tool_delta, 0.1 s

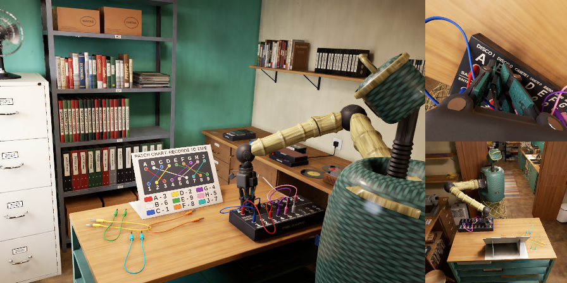R 190 669 1433, 11 99 -11, 69 0 72, 12. Camera 1575, 1 26 97, 100 -5 0

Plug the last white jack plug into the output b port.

R501500500500500500511
